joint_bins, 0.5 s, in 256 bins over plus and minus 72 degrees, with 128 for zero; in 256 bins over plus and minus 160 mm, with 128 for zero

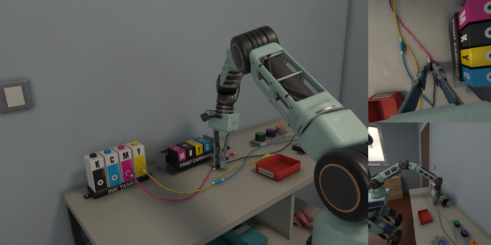R joints 15 55 -18 66 25 69 -135, 599 -211 28, -3 17 -98, 99 14 0, 20. Torso joints 336. Base. Camera -146 447 496, 79 -54 -30, -58 -81 -6

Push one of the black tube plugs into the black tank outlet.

128 128 128 129 128 126 127 38 128 128 128 128
